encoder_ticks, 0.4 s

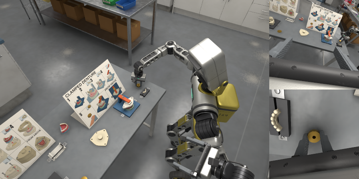R joints 84 52 -98 95 -95 78 -44, 466 -267 18, 0 0 -100, 100 -4 0, 29. L joints 135 130 -58 127 -45 93 -1, 180 384 388, 83 -42 -38, -42 -90 10, 110. Torso joints 420. Base. Camera 326 665 1087, 12 -63 -77, -98 -17 -1
3007,2639,929,3124,969,2930,1544,29,3587,3530,1386,3497,1536,3110,2033,110,420,0,0,2048

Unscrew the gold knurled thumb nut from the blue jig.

3005,2639,929,3123,968,2929,1543,48,3587,3531,1385,3498,1536,3110,2032,110,420,0,0,2048
